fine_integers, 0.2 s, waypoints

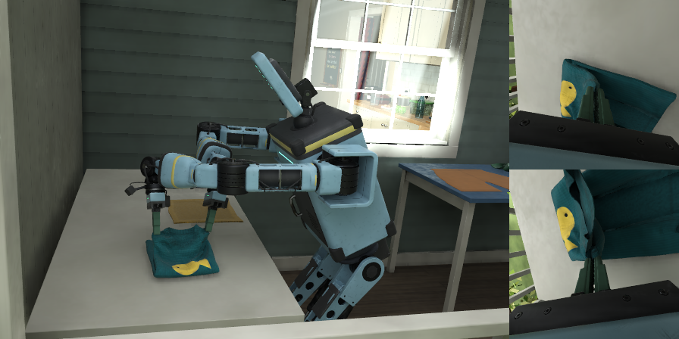R 435 69 907, 22 39 -89, 11 -92 -38, 4. L 606 86 907, -3 38 -92, 7 -92 -38, 5. Base. Camera 680 1541 1514, -25 -93 -26, -97 24 8
43489,6891,90652,-27227,-891,-3390,381,60641,8581,90651,-27492,-1054,247,452,0,0,0

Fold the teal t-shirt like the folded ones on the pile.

43437,7064,90653,-27222,-891,-3386,553,60588,8754,90651,-27490,-1051,251,635,4,12,1
